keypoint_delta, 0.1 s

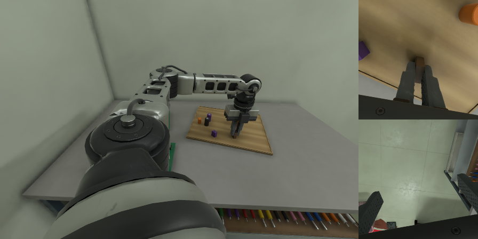R 358 33 -179, 0 100 0, -31 0 95, 110. L 238 372 467, 0 100 1, 100 0 0, 11. Base. Head 72 33. Camera 407, 0 55 84, 100 0 0

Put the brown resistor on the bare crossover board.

L500491500489499500511499500
